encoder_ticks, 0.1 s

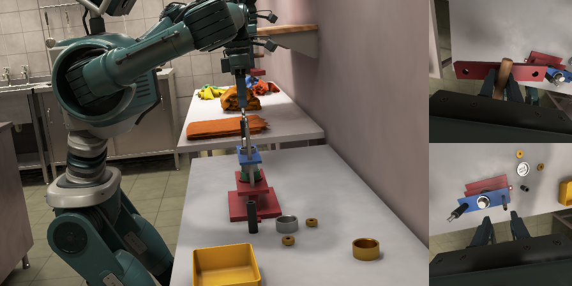R joints 109 28 -91 109 -72 92 -98, 379 -63 304, -1 -1 -100, 0 -100 1, 41. L joints 134 55 -117 99 -65 97 -140, 433 295 369, -1 1 -100, -1 -100 -1, 22. Torso joints 393. Base. Camera 320 -1335 496, -2 97 -22, 99 -1 -11
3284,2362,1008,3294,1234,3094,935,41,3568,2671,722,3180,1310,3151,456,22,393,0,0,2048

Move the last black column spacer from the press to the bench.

3288,2256,1001,3221,1238,3073,964,41,3569,2672,723,3180,1310,3152,456,0,394,0,0,2048
